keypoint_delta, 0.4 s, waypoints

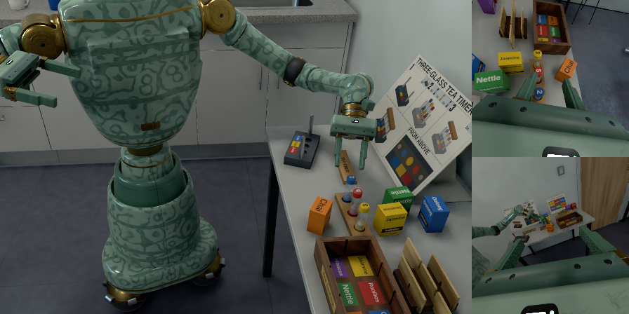R -347 402 798, 97 22 -9, -11 5 -99, 110. L 300 660 890, -14 66 -74, -99 -2 16, 50. Base. Camera 808, 1 59 81, 100 -1 0

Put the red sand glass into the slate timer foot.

R500500500499500501500500501 L519526470505500498505497499 B500500500
